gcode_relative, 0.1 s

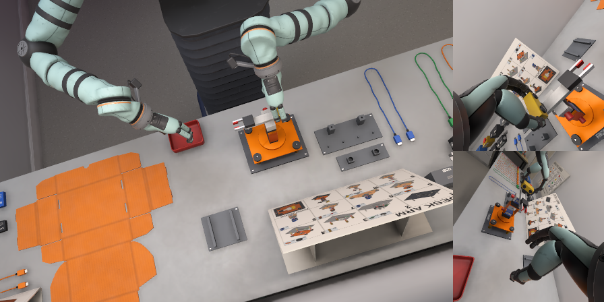R 426 -208 242, 0 0 -100, 54 84 0, 60, tips 12 3 105, 20 75 105, 5 75 106. L 447 63 258, -2 12 -99, -100 0 2, 49, tips 13 -7 104, 20 -69 105, 5 -69 105. Base. Camera 854 -46 1124, -36 -5 -93, 26 95 -15

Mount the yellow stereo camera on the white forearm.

T1 G91 G1 X0.0 Y0.0 Z0.0 A0.0 B0.0 C0.0 S60.3
T2 G91 G1 X0.0 Y0.0 Z0.0 A0.0 B0.0 C0.0 S48.1
T2 M100 (thumb) 0.0 5.1 0.0
T2 M100 (index) 0.0 -2.6 0.0
T2 M100 (middle) 0.0 -2.6 0.1
